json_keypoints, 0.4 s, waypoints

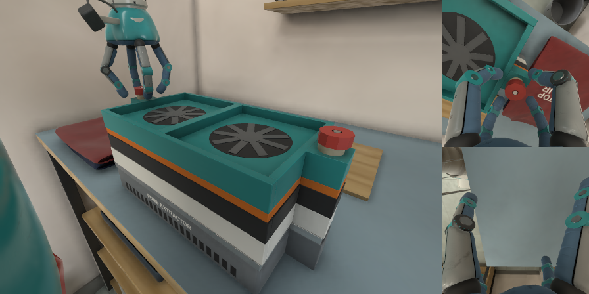R 397 -115 229, 0 0 -100, 80 -61 0, 126, tips 0 -73 123, 96 0 109, 0 73 123, -94 0 110. L 299 455 167, -1 -1 -100, -98 17 0, 52, tips 0 33 123, 33 0 123, 0 -33 123, -32 0 123. Base. Head 47 27. Camera 139 67 244, 61 65 -45, 73 -68 0
{"right": {"points": [397.0, -115.3, 348.8, 339.3, -70.8, 228.7, 455.5, -159.3, 228.9], "thumb": [0.0, -73.0, 123.3], "index": [96.2, 0.0, 108.6], "middle": [0.0, 73.2, 123.1], "ring": [-94.1, 0.0, 110.5]}, "left": {"points": [299.2, 456.9, 287.1, 263.2, 461.6, 167.2, 334.0, 449.0, 167.0], "thumb": [0.0, 32.6, 122.7], "index": [32.6, 0.0, 123.0], "middle": [0.0, -32.7, 122.6], "ring": [-32.4, 0.0, 122.7]}, "base": [0.0, 0.0, 0.000], "head": [0.820, 0.470]}

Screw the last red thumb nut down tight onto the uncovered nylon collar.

{"right": {"thumb": [0.0, -73.5, 122.7], "index": [95.8, 0.0, 108.2], "middle": [0.0, 72.5, 123.2], "ring": [-96.9, 0.0, 107.7]}, "left": {"points": [298.2, 463.0, 326.7, 261.8, 465.8, 206.9, 333.3, 456.9, 206.6], "thumb": [0.0, 31.8, 122.9], "index": [32.8, 0.0, 123.0], "middle": [0.0, -32.8, 122.6], "ring": [-32.5, 0.0, 122.7]}, "base": [0.1, 0.0, 0.001], "head": [0.817, 0.471]}
